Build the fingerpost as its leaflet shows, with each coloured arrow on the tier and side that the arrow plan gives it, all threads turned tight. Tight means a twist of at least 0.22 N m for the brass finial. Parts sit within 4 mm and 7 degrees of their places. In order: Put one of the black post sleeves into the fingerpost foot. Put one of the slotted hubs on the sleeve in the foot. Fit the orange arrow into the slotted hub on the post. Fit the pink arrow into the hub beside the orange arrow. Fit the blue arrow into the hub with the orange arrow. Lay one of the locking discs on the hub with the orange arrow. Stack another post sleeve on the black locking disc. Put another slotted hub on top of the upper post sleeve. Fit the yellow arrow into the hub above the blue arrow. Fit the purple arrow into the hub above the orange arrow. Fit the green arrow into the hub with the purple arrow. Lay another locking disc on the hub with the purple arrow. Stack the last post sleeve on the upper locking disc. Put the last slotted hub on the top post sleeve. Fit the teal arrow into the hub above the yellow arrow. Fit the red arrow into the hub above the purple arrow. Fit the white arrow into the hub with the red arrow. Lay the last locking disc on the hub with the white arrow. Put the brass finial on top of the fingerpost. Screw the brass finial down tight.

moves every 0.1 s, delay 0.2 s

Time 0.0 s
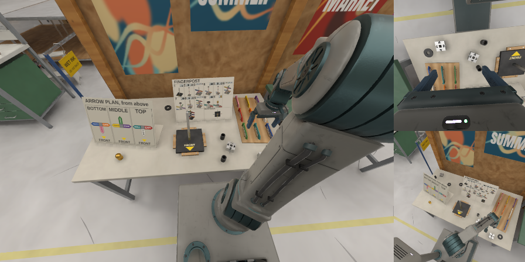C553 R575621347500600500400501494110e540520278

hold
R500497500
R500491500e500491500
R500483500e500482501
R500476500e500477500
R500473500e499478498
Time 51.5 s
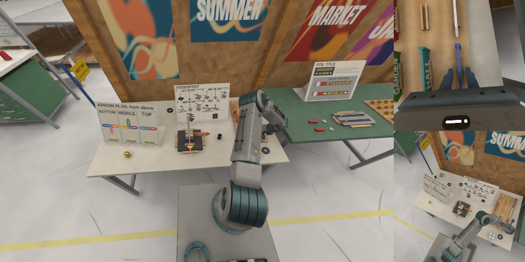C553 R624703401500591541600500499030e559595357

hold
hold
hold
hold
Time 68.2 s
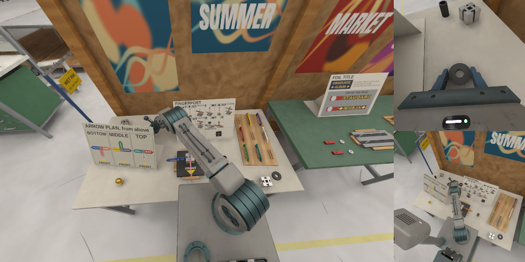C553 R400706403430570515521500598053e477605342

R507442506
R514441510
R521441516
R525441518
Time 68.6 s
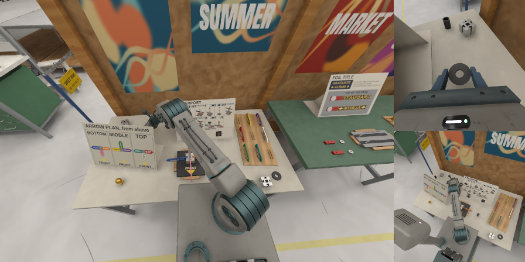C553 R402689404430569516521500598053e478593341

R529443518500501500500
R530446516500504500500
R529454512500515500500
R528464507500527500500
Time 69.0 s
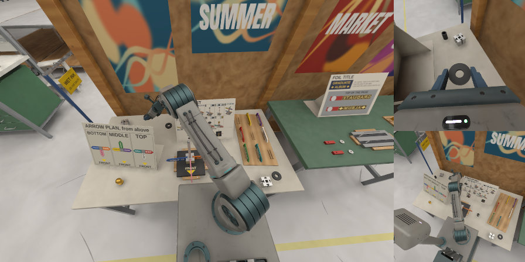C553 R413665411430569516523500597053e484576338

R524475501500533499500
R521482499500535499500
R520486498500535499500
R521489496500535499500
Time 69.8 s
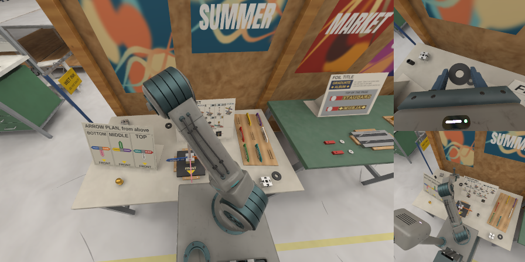C553 R434646412468570564590501544053e483551315

R523492488500536499500
R523493486500536499500
R522494485500535499500
R521495483500535499500
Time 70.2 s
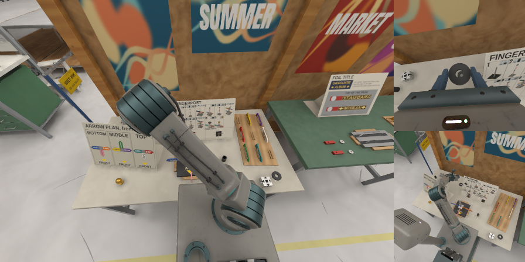C553 R443642407504570572600501494053e474551302

R521496482500536499500
R521497481500536499500
R520497480500536499500
R520497479500535500500
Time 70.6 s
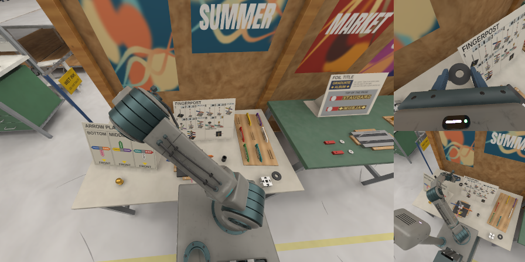C553 R452640400538570561584500446053e469554300

R519497478500535500500
R519497478499536499500
R518498478499536499500
R516498477499536500500e496517516
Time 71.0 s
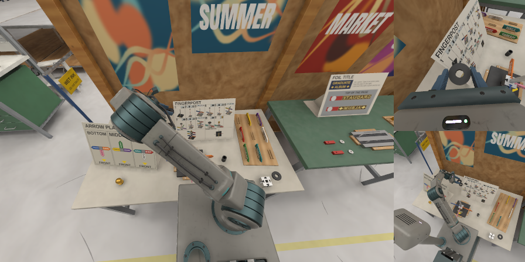C553 R461638392563570535548501412053e466559303

R516498476500535500500
R515497477500535499500
R515498478499536499500
R514498478499536500500
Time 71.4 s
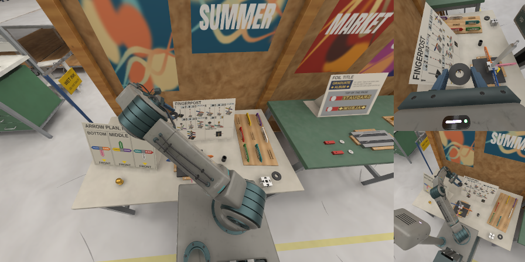C553 R468637382572570500499501400053e465565309

R513498477500535500500
R511497477500535500500
R511497478499536500500e511497511
R511497479499536500500
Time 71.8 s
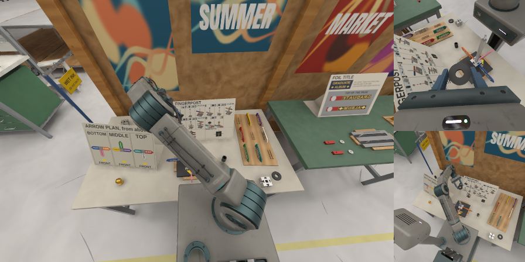C553 R473636374565570469456501410053e468567316

R512497476500535500500
R514496473500533500500
R517495470500525500500
R518496469500516500500
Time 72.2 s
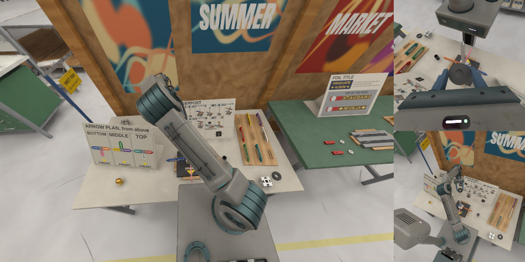C553 R477635364541570441418500443053e474564319

R511497479500507500500
R505498492
Re497502499
hold
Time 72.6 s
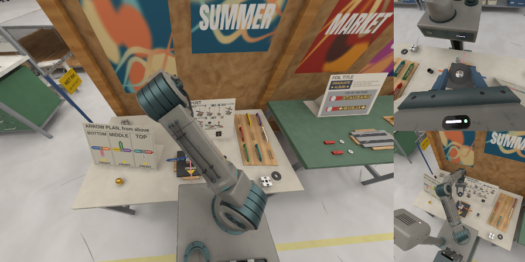C553 R484634353524570432406500467053e479554315

hold
R500500500
hold
hold
hold
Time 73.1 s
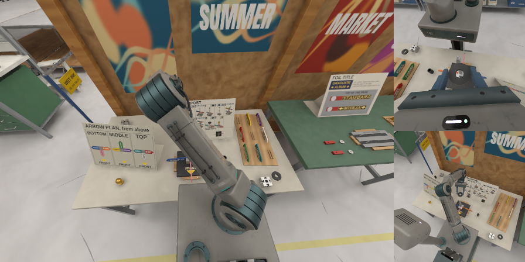C553 R484634353524570432406500467053e478555314

R507501484
R513502469
R515506464
R512511471
R507515485
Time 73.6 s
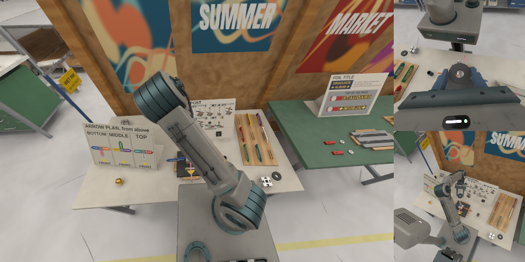C553 R486634348524569432406500467053e479551310

R502517495e493507501
R501522500
R500526500
R500536500
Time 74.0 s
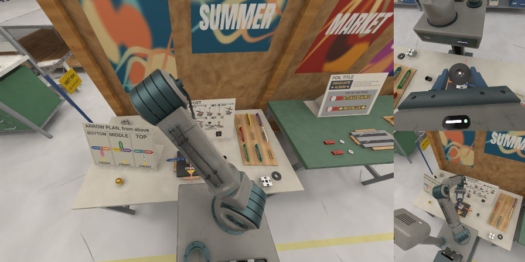C553 R490639339524570432406500467053e479549307

R500546500
R500552500e484532518
R501553500e484534517
R501552499e486535517
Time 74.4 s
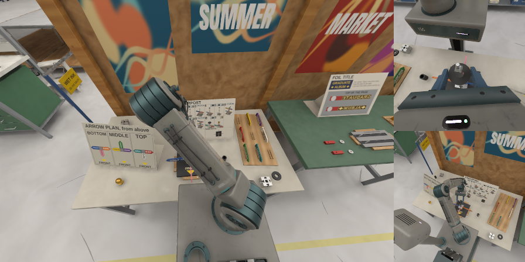C553 R489655339524569432406500467053e474557313

R501550499e489533517
R501539500e492527513
R501526499e495519508
R501512499
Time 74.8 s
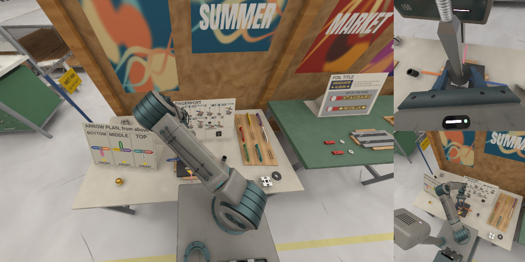C553 R489677339524569432406500467053e469571320

hold
hold
R501501499500500500525
hold
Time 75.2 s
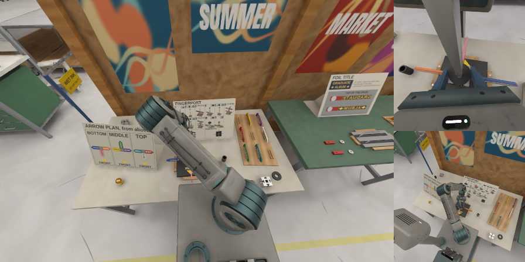C553 R489684339524570432406500467053e467576322

hold
hold
hold
hold
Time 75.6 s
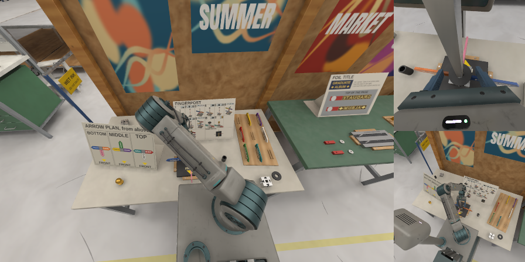C553 R490684339524570432406500467078e467576322

hold
R495488515
R492478530500500500497
R502474537500502500500
R518479532500503500495
R538491519500506500500e518499518
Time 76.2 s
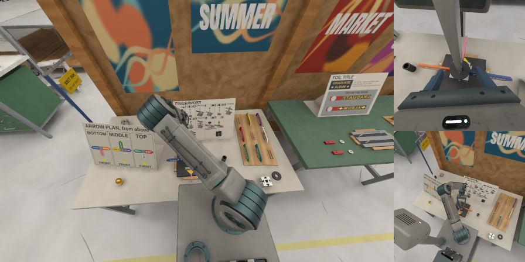C553 R488679345524570433406500467075e469576324

R553504504500508501495e519501519
R560511495500509500500e522502521
R560511493500509500494e524503522
R559511492500509500500e526506524
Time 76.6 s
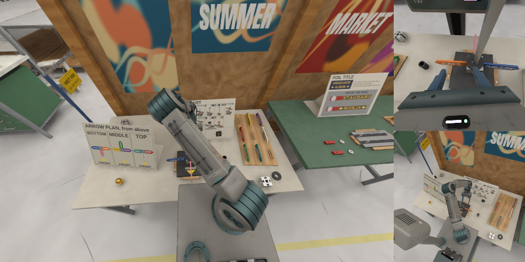C553 R502675353518570431403500474065e476575331

R559512492500509500495e529508525
R559516493500509500500e531513526
R555521493500508500500
R539526495
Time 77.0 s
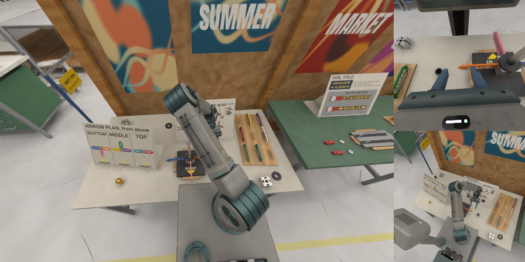C553 R523680350510570429401499486054e488577341

R522529497500502499500
R509521499
hold
hold
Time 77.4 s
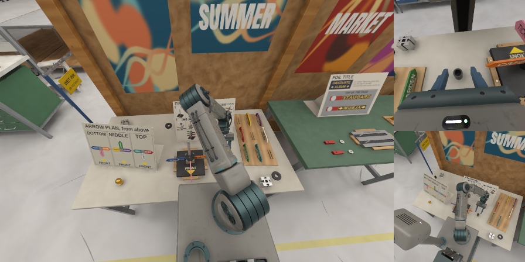C553 R544691348503569428400499496054e498585350

hold
hold
hold
hold
